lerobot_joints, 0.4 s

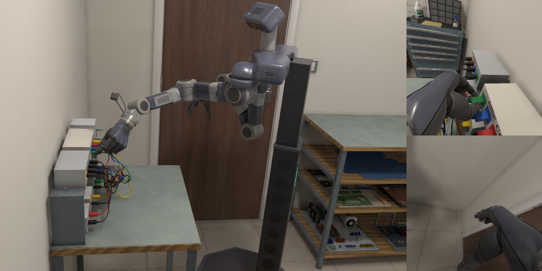R joints 27 5 -3 128 14 -98 -17, 389 -280 134, 0 0 -100, 100 0 0, 96, tips 15 -12 123, 21 106 124, 4 106 125, -13 107 122, -28 104 102. L joints -22 78 94 88 80 30 -93, 513 554 220, 61 43 -66, 57 -82 -1, 1, tips 15 -37 124, 15 -62 125, 7 -45 63, -10 -43 56, -22 -42 51. Torso joints 662. Base. Camera -224 1760 834, 26 -90 -36, -95 -30 8
{"right_j1.pos": 26.8, "right_j2.pos": 5.1, "right_j3.pos": -3.5, "right_j4.pos": 127.9, "right_j5.pos": 14.3, "right_j6.pos": -97.9, "right_j7.pos": -16.8, "right_grip.pos": 100, "right_thumb_x.pos": 14.9, "right_thumb_y.pos": -12.0, "right_thumb_z.pos": 123.1, "right_index_x.pos": 21.1, "right_index_y.pos": 105.7, "right_index_z.pos": 124.2, "right_middle_x.pos": 4.0, "right_middle_y.pos": 106.3, "right_middle_z.pos": 125.3, "right_ring_x.pos": -12.5, "right_ring_y.pos": 106.7, "right_ring_z.pos": 121.6, "right_little_x.pos": -28.2, "right_little_y.pos": 104.4, "right_little_z.pos": 102.2, "left_j1.pos": -21.5, "left_j2.pos": 78.2, "left_j3.pos": 93.6, "left_j4.pos": 88.2, "left_j5.pos": 80.3, "left_j6.pos": 30.5, "left_j7.pos": -92.9, "left_grip.pos": 1, "left_thumb_x.pos": 14.8, "left_thumb_y.pos": -37.4, "left_thumb_z.pos": 123.7, "left_index_x.pos": 15.2, "left_index_y.pos": -62.4, "left_index_z.pos": 125.4, "left_middle_x.pos": 6.7, "left_middle_y.pos": -45.1, "left_middle_z.pos": 62.7, "left_ring_x.pos": -10.0, "left_ring_y.pos": -43.0, "left_ring_z.pos": 56.1, "left_little_x.pos": -22.1, "left_little_y.pos": -41.9, "left_little_z.pos": 51.3, "t1.pos": 662.0, "forward.pos": 0.0, "left.pos": 0.0, "turn_left.pos": 0.0}

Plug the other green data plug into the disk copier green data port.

{"right_j1.pos": 26.6, "right_j2.pos": 5.2, "right_j3.pos": -3.6, "right_j4.pos": 127.6, "right_j5.pos": 14.1, "right_j6.pos": -97.8, "right_j7.pos": -16.5, "right_grip.pos": 100, "right_thumb_x.pos": 14.9, "right_thumb_y.pos": -12.0, "right_thumb_z.pos": 123.1, "right_index_x.pos": 21.1, "right_index_y.pos": 105.6, "right_index_z.pos": 124.3, "right_middle_x.pos": 3.9, "right_middle_y.pos": 106.3, "right_middle_z.pos": 125.3, "right_ring_x.pos": -12.6, "right_ring_y.pos": 106.7, "right_ring_z.pos": 121.6, "right_little_x.pos": -28.2, "right_little_y.pos": 104.3, "right_little_z.pos": 102.2, "left_j1.pos": -20.7, "left_j2.pos": 77.5, "left_j3.pos": 93.0, "left_j4.pos": 86.0, "left_j5.pos": 79.5, "left_j6.pos": 30.8, "left_j7.pos": -91.2, "left_grip.pos": 0, "left_thumb_x.pos": 23.0, "left_thumb_y.pos": -72.4, "left_thumb_z.pos": 105.7, "left_index_x.pos": 23.2, "left_index_y.pos": -24.8, "left_index_z.pos": 105.1, "left_middle_x.pos": 6.7, "left_middle_y.pos": -45.2, "left_middle_z.pos": 62.7, "left_ring_x.pos": -10.1, "left_ring_y.pos": -42.4, "left_ring_z.pos": 56.3, "left_little_x.pos": -21.6, "left_little_y.pos": -41.7, "left_little_z.pos": 51.6, "t1.pos": 661.9, "forward.pos": -0.1, "left.pos": 0.0, "turn_left.pos": 0.0}
